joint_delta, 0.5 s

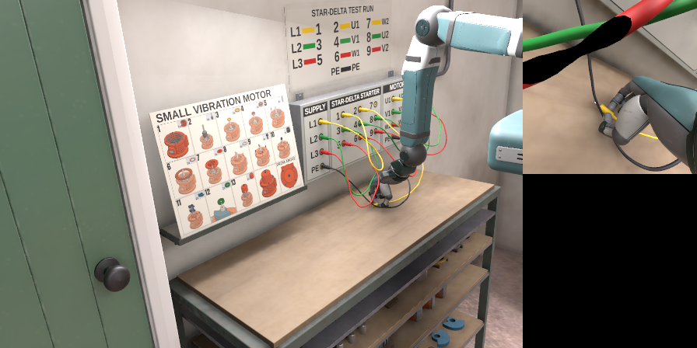R joints 12 71 105 -34 12, 562 -86 872, 5 12 -99, 93 -37 0, 0, tips 18 34 106, 19 54 108, 7 43 65. Torso joints 870. Camera -183 1025 1472, 72 -61 -33, -66 -74 -9

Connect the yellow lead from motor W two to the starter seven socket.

R508482518498500500t501513493i503487492m500502497
